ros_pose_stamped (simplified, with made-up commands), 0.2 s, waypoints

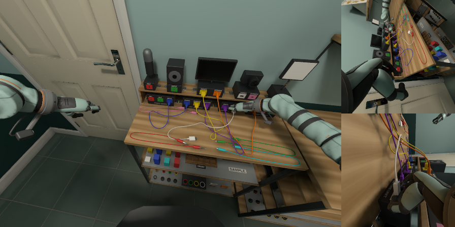R 621 -348 857, 63 2 -78, 6 100 7, 14, tips 15 21 90, 14 59 92, 6 37 61. L 437 291 1027, 40 17 -90, -37 93 0, 15, tips 14 -20 90, 14 -59 92, 5 -37 62. Base. Head 0 41. Camera 143 0 1365, 66 0 -75, 0 -100 0
right_pose: {position: {x: 0.6211, y: -0.3485, z: 0.8573}, orientation: {x: 0.038, y: 0.942, z: 0.024, w: 0.333}}
right_gripper: {position: 0.0144}
right_thumb: {thumb_x: 0.0154, thumb_y: 0.0209, thumb_z: 0.0903}
right_index: {index_x: 0.0140, index_y: 0.0589, index_z: 0.0916}
right_middle: {middle_x: 0.0056, middle_y: 0.0370, middle_z: 0.0609}
left_pose: {position: {x: 0.4371, y: 0.2913, z: 1.0273}, orientation: {x: -0.185, y: 0.957, z: 0.044, w: 0.220}}
left_gripper: {position: 0.0150}
left_thumb: {thumb_x: 0.0141, thumb_y: -0.0202, thumb_z: 0.0904}
left_index: {index_x: 0.0142, index_y: -0.0589, index_z: 0.0919}
left_middle: {middle_x: 0.0053, middle_y: -0.0367, middle_z: 0.0622}
base: {forward: 0.0000, left: 0.0000, turn_left: 0.000}
head: {pan: 0.000, tilt: 0.721}

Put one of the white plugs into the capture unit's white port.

right_pose: {position: {x: 0.6210, y: -0.3484, z: 0.8574}, orientation: {x: 0.038, y: 0.942, z: 0.024, w: 0.332}}
right_gripper: {position: 0.0150}
right_thumb: {thumb_x: 0.0139, thumb_y: 0.0201, thumb_z: 0.0901}
right_index: {index_x: 0.0139, index_y: 0.0586, index_z: 0.0916}
right_middle: {middle_x: 0.0056, middle_y: 0.0371, middle_z: 0.0617}
left_pose: {position: {x: 0.4370, y: 0.2912, z: 1.0274}, orientation: {x: -0.185, y: 0.957, z: 0.044, w: 0.220}}
left_gripper: {position: 0.0154}
left_thumb: {thumb_x: 0.0141, thumb_y: -0.0200, thumb_z: 0.0904}
left_index: {index_x: 0.0141, index_y: -0.0590, index_z: 0.0918}
left_middle: {middle_x: 0.0054, middle_y: -0.0369, middle_z: 0.0620}
base: {forward: 0.0001, left: 0.0000, turn_left: 0.000}
